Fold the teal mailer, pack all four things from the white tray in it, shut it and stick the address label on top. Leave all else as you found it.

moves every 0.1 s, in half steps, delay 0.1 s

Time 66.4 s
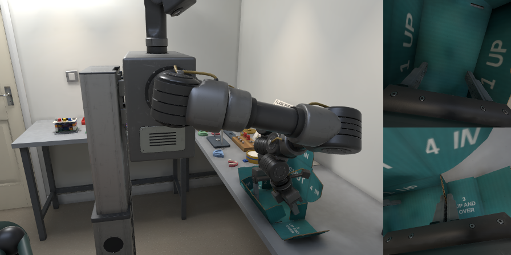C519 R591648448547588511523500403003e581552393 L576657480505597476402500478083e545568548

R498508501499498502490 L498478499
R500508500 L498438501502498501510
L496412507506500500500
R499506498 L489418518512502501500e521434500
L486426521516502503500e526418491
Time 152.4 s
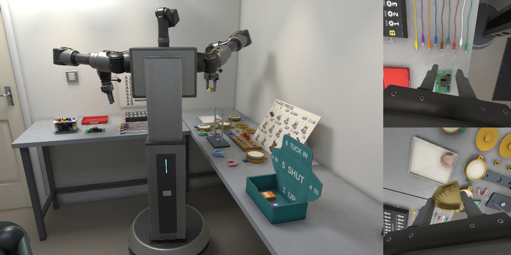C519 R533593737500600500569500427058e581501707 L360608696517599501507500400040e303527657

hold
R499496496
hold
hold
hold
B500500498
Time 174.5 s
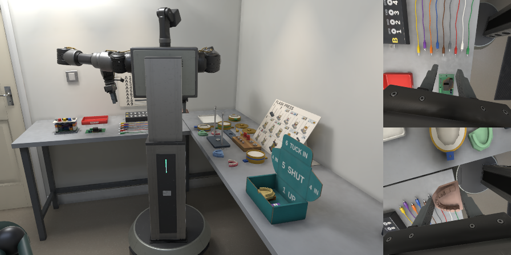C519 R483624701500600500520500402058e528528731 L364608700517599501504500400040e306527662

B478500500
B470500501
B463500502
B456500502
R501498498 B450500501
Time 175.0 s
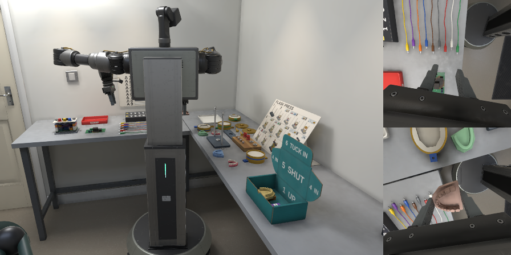C519 R484624683500600500520500402058e529528713 L365608683517599500503500400040e307527645

B444500501
B440500501
B436500500
B433500500
B429500500
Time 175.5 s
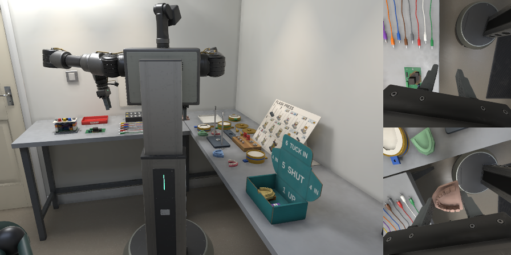C519 R486624650500600500520500402058e530528681 L366608650517599501504500400040e308527612

B428500500
B428500499
B427500499
B428500499
B431500500
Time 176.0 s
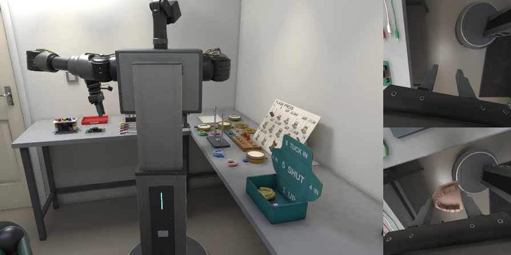C519 R487624611500600500520500402058e532528642 L368608611517599501503500400040e310527573

B433500500
B436500500
B440500500
B445500500
B452500500
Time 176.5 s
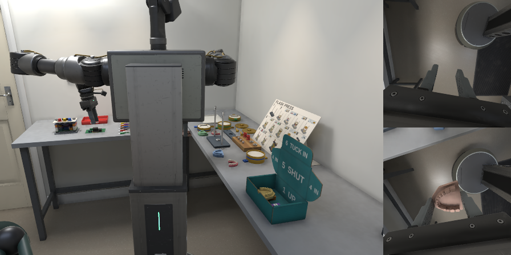C519 R489624579500600500520500402058e532528609 L369608579517599500503500400040e311528539

B457500500
B464500500
B471500499
B479500500
B487500500
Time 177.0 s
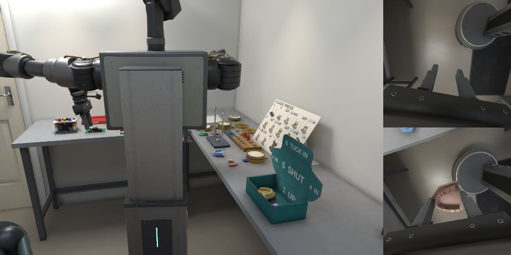C519 R489624560500600500520500402058e532528590 L370608560517599501503500400040e311528521

B494500499
B499500496
B500500490
B500500483
B500500475
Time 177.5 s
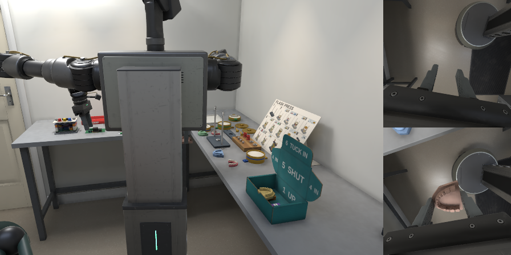C519 R490624559500600500518500402058e534528588 L371608560517598500502500400040e312528520

L504498495 B500500469
B500500463
B500500457
R501502498 L500502500 B500500451
B500500445
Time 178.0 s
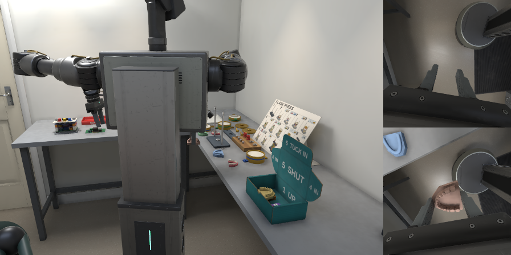C519 R503624554500600500503500400058e551528576 L385608574517598498487500401040e321527545

R502500494 B500500440
L503500497 B500500436
R501500496 B500500431
B500500427
B501500423
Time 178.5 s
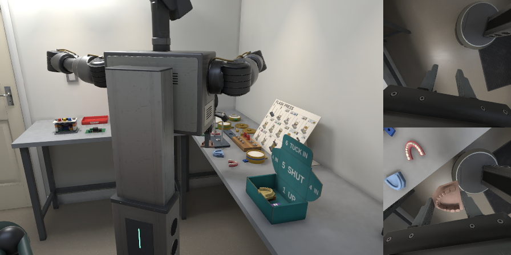C519 R521624543500600500479500402058e573528553 L412608591516598494463500407040e343527578

B501500420
B500500417
L501500496 B500500417
B500500416
B500500414
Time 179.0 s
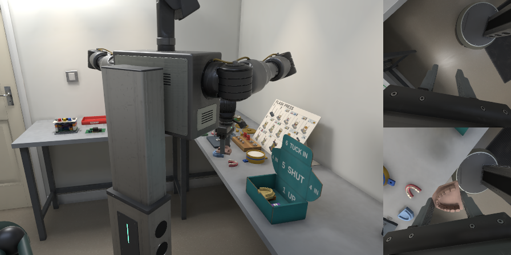C519 R540624523500600500450500413058e592528517 L450608602513599489436500423040e380527611

B500499414
B500499415
B500499417
B500499418
B500499419
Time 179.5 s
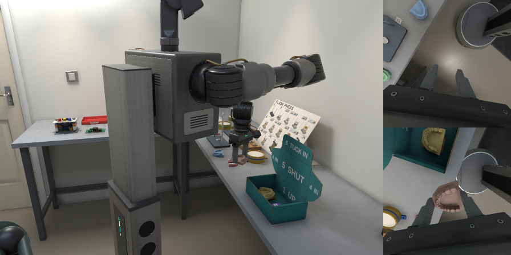C519 R550624501500600500428500431058e599528484 L487608602510598486417500444040e418527629

B500499423
B499500425
R497500497 B499500428
B500500434
B500500439
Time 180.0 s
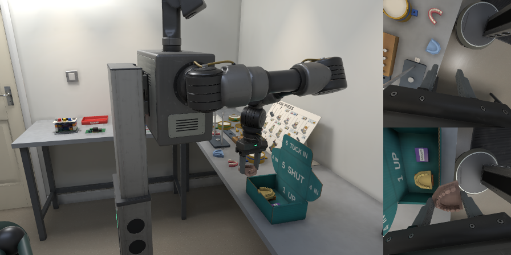C519 R554624474500600500410500456058e595528440 L524608590505599483404500471040e471527636

B500500445
B500500451
B500500456
L494500500 B500500462
B500500469
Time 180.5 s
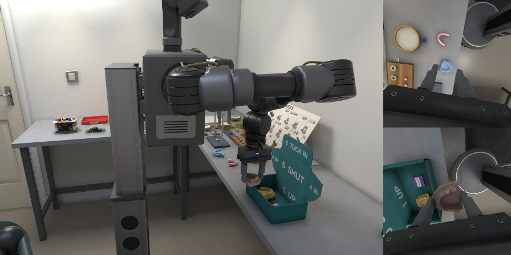C519 R553624460500600500404500471058e588528421 L542608579502599483401500488040e496527634

B500500476
R498500501 B500500482
B500500489
hold
R496502501
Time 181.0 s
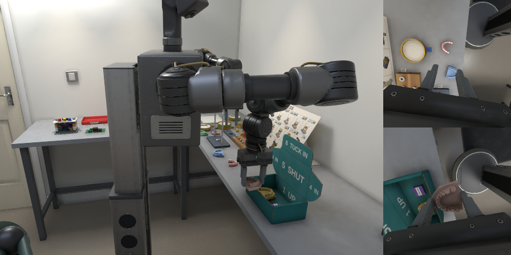C519 R552624454500600500402500478058e583528411 L549608573501599483400500495040e509528631

hold
hold
hold
R498500499
R497502512500494500500
R495502524500490500500
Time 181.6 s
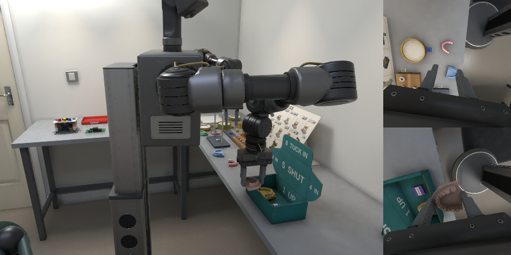C519 R552624454500600500402500478058e583528411 L549608573501598483400500495040e509528631

R494502519
hold
hold
hold
hold
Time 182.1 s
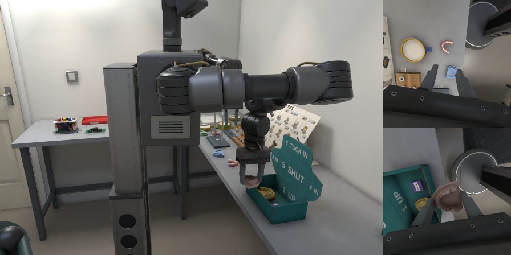C519 R552624458500600500403500474058e583528415 L549608574501598483400500495040e509527631

R499502498
R506504500
R542518506
R582534511
R606544514502500501500
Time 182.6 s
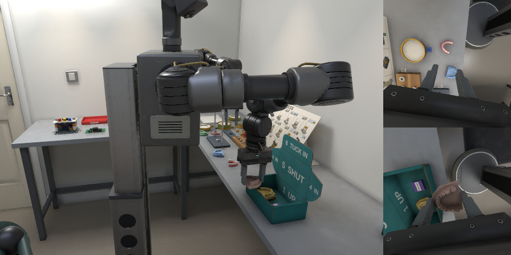C519 R557626459500600500403500474058e583531411 L549608574501598483400500495040e509527631

R608548515e501528484
R586550512
R559556511
R527574508
R507588504
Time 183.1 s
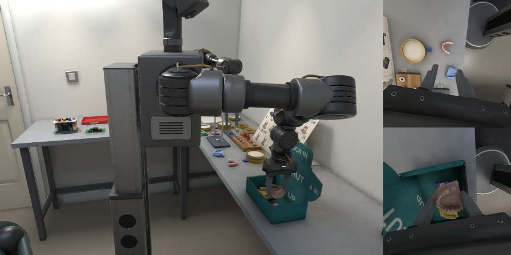C519 R579639462499600500403499474058e583540410 L549608573501599483400500495040e509528631

R496574501
R496544499
R496518499
R497506497501500498510
R496504499500500500508
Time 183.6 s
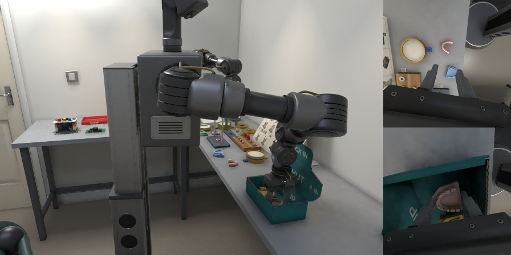C519 R579652462500600501404500474058e582548411 L549608573501599483400500495040e509528631

hold
R496502499500500500500
hold
R497500497
hold
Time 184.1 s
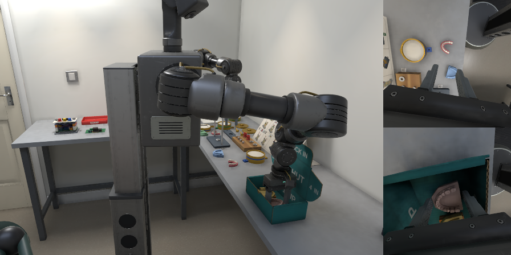C519 R579652462500600500404500474066e582549411 L549608574501598483400500495040e509528631

hold
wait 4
R497502495
R495502494
R495502494
hold
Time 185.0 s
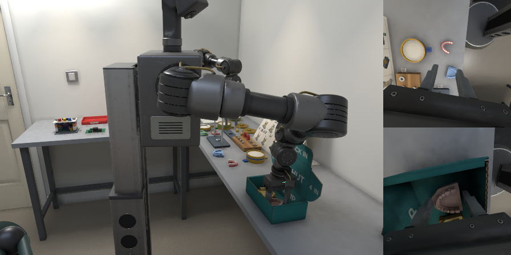C519 R579652462500600500404500474066e582549411 L549608574501598483400500495040e509528631

hold
hold
R498456501e505464506 L524492459494496498500
R497412503 L550486421488494499500
R493398502 L565480398484492497500
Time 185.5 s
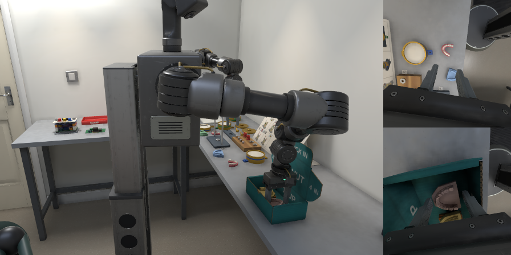C519 R579644463500600500404500474066e583542411 L554606567502598479400500492040e516526628

R489418488502502501496 L565480396484492497500
R501432461517502505500 L565480396482490497500
R519438433535502510500 L565480396482490497500e578492452
R531440415546502513496 L564480396484492497500
R535438414551504513500 L566476394485492496500
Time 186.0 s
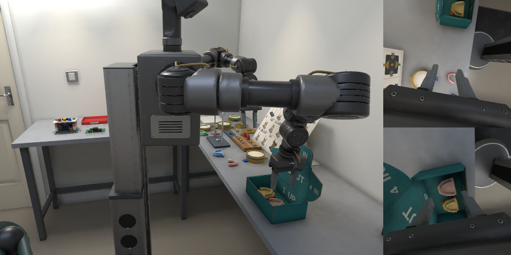C519 R581625452495598519403500475058e579531382 L571601542506594465401500485040e536524617

R547436437549502512496 L565478396483492495500
R562432466547500511500e450494406 L564480402482490497500
R570430487543500510496 L562482408482490497500
R571436491543500510500 L563480412484492497500e560500436
R558470502539500509496 L558480421496494499500
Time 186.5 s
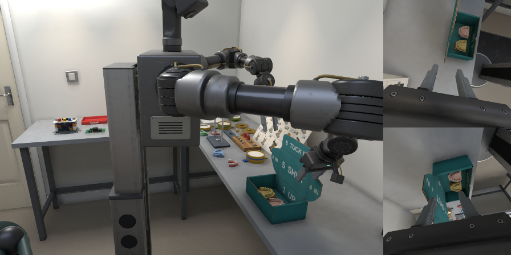C519 R597608443486582556403500476050e566531357 L588596517510588453403500477040e551525603

R540506512535500508500 L553478432510498501500
R519520512521500506496 L548478441518500503500
L547480445518500503500
L536486433514500502500
R495500503501502498500 L526494416
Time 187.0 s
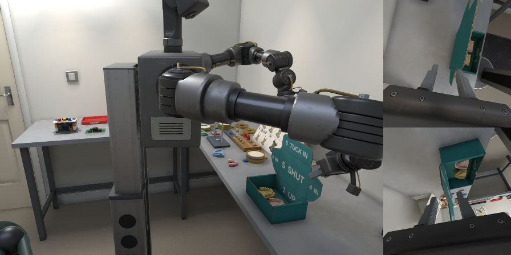C519 R603610445483571568403499476042e566537357 L601591500509593464403500476040e565517580

R496500501 L522498402504500499500
L523500398e534494389
L524498397504500501500
L523498407
L511500439
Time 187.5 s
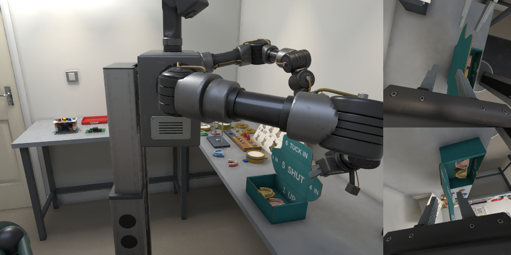C519 R603610444484571569403500477042e566537356 L607590476507594467403499477040e573515554

L502500478501498498500
hold
hold
hold
hold
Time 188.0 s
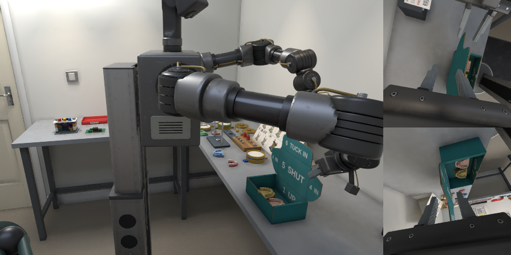C519 R603609445484571569403500477042e566537356 L608590473508594467403500476040e573515550

L497502497
L499502498
hold
hold
L496502501
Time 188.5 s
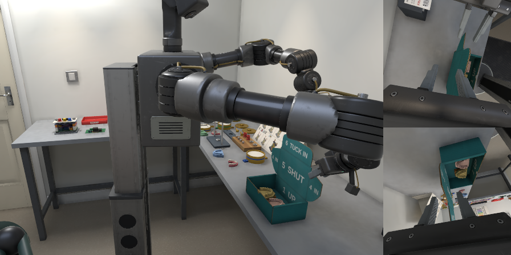C519 R603609445484571569403500477042e566537356 L608590473508594467403500476040e573515550

hold
hold
R491524522500500500486
R485548546
R483562560
R486556556500500500471
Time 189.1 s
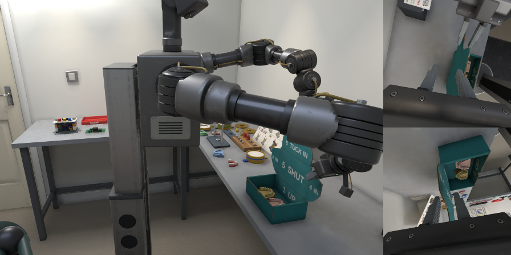C519 R601617452483571569403500476028e569543361 L608591473508594467403500476040e573515550

R490536535
R494514513
hold
L496502499
L492512500
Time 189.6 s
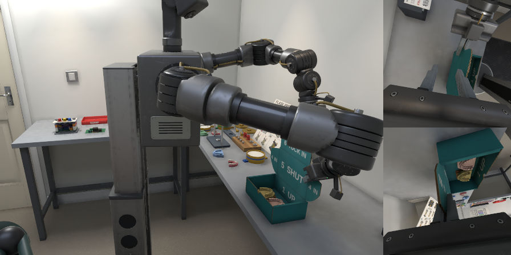C519 R600621457483571569403500476003e570546364 L608591473508594467403500476040e573515550

L487522501500502500510
L480520498
L474512495500500500522
L465510492
L459514490
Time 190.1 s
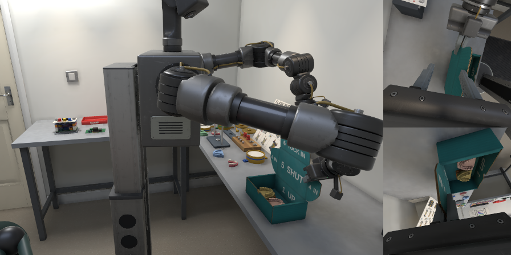C519 R600621457483571569403500476003e570546364 L604594472508594467403500476061e574517551

L453528489
L451542488
L459558490
L471568494e506544493
L484566497e505542491
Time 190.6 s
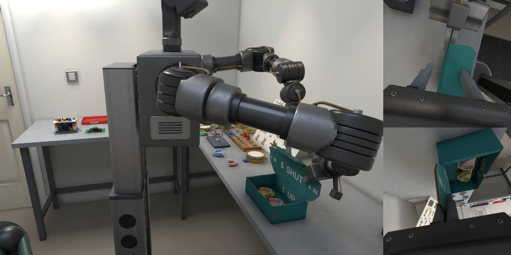C519 R600621457484571569403501476003e570546364 L594602470508594466403500476062e574522551

L496558501e504536495
L501548502
L505538504
L504526501
L499510502
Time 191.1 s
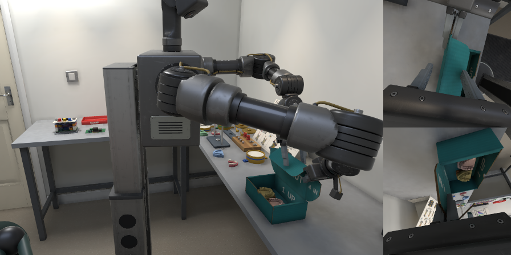C519 R600621457484571569403501476003e570546364 L594613470508594466403500476062e575530551

L491486508
L486464519
L487444538
L489438559500500500488
L489440582492500498500
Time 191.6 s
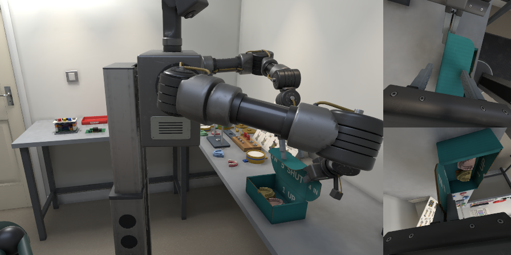C519 R600621457483571569403500477003e570546364 L592605475508594467403500476062e574526555

L486456598487500496468
L486488604487500496500e456512629
L491520597490502499500e457526604
L495538590492502500500e456536594
L500542587496500499494
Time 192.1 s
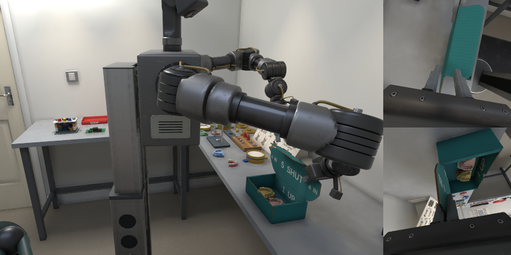C519 R600621457483571569403500477003e570546364 L590602501510590457403500477030e563526588

L515540584506500502500
L531544573515500504500
L525560545518500503500
L502576513514500502506
L467560491
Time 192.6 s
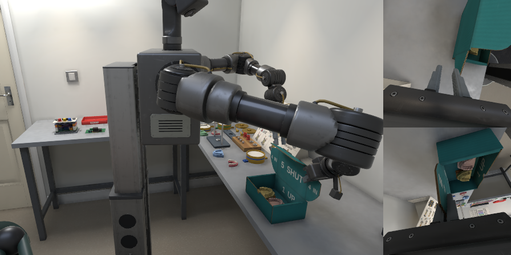C519 R600621457483570569403500477003e570545365 L594616516508593465403500477024e560532592

L445526474498498499520e504522495
L450506463488500497500e496518505
L468502451479500494528
L484506439471500494500
L492510433463500491500
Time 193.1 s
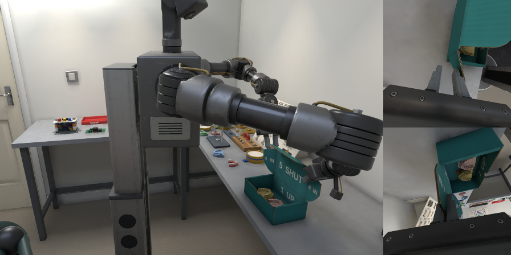C519 R600621456483571569403500475003e570546364 L585619507511589455403500477030e559539594

L501510434461500491500
L507508440461500491492
L520502452469500491500
L525502465479500494460
L520500481488500497460
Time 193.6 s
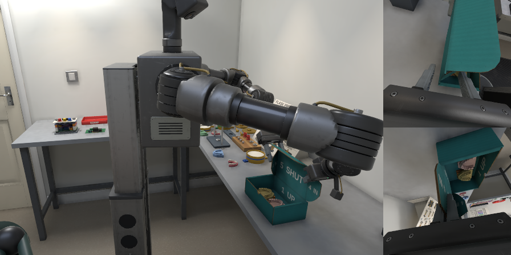C519 R600621456483571569403500476003e570546364 L588620494516572433403500477037e555553597

L510502493496498499463
L504502499
hold
L502502499
hold
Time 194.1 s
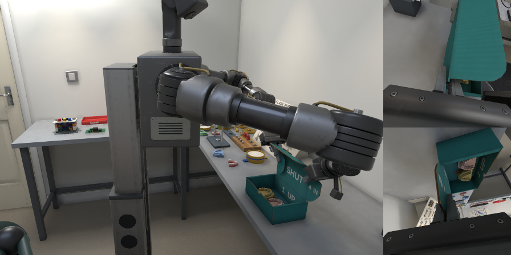C519 R600621456483571569403500476003e570546364 L590620493516571431403500477007e555554596

hold
L502502499
hold
hold
R498502499
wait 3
R496502499500500500526
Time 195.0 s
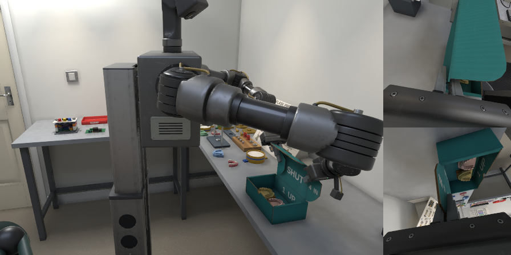C519 R600621456483571569403500476003e570546364 L591620493516571431403500478007e555554596

hold
hold
R498500499
hold
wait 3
R502488486
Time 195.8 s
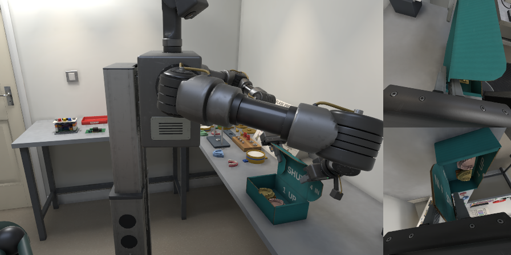C519 R600621456483571569403500476029e570546364 L591620493517571431403500477006e555554596

R509456455
R514436437496500499500
R511446453485500496500
R506466481477498493500
R507476498471498494500
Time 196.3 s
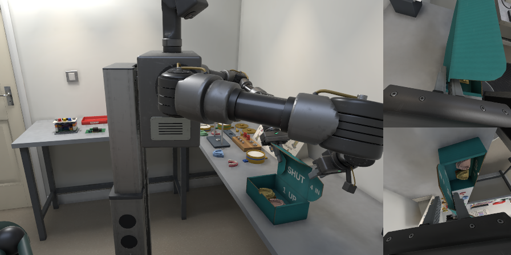C519 R603611447485575564403500477029e568538359 L591620493517571431403500476006e555554596

R509478498471498494500
R507478498471498494500
R515486490471500492495
R540508476473500492500
R551536469476500495500
